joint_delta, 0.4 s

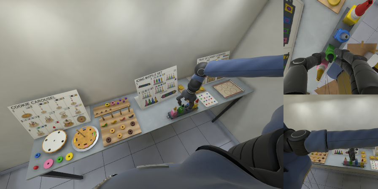R joints 92 73 -120 118 -64 -12 -81, 544 -486 117, 0 1 -100, -84 -55 -1, 24, tips 0 -26 176, 15 19 178, -15 22 178. Torso joints 872. Base. Head -15 50. Camera 137 -21 883, 61 -16 -77, -26 -97 0

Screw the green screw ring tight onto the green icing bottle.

R476503526497494495941485t500515495i500488496m500485495 T502 B500500500 E501500
